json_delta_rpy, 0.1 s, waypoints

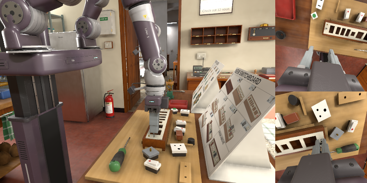R 451 -104 86, -1 -7 -100, -1 -100 7, 8. L 399 190 213, 1 0 -100, 0 -100 0, 47. Base. Camera 551 -662 363, -26 93 -24, 96 26 -3

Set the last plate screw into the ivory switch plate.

{"right": {"position": {"x": -0.3, "y": 0.9, "z": -0.6}, "rotation": {"roll": 1.0, "pitch": -0.2, "yaw": 0.0}, "grip": 0.00}, "left": {"position": {"x": 0.1, "y": 0.3, "z": -0.1}, "rotation": {"roll": 0.0, "pitch": 0.2, "yaw": -0.9}}, "base": {"forward": 0.5, "left": -0.5, "turn_left": 0.0}}
